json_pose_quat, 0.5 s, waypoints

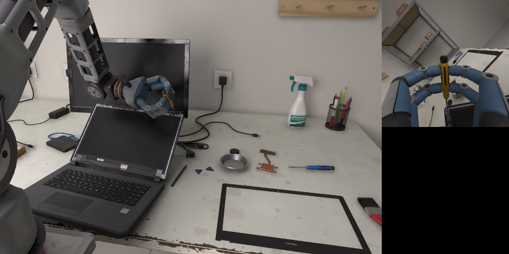R 796 -169 241, -22 -97 -7, -69 21 -70, 9, tips 18 -13 129, 18 12 129, -18 12 129, -18 -11 129. Base. Camera 45 -363 499, 90 16 -41, 18 -98 1
{"arm": {"position": [0.796, -0.169, 0.241], "rotation": [0.333, 0.206, -0.702, 0.595], "gripper": 0.009, "thumb": [0.018, -0.013, 0.129], "index": [0.018, 0.012, 0.129], "middle": [-0.018, 0.012, 0.129], "ring": [-0.018, -0.011, 0.129]}, "base": [0.000, 0.000, 0.000]}

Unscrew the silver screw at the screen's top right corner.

{"arm": {"position": [0.802, -0.167, 0.244], "rotation": [0.258, 0.291, -0.503, 0.772], "gripper": 0.000, "thumb": [0.018, -0.006, 0.123], "index": [0.018, 0.002, 0.123], "middle": [-0.018, 0.001, 0.124], "ring": [-0.018, 0.002, 0.121]}}
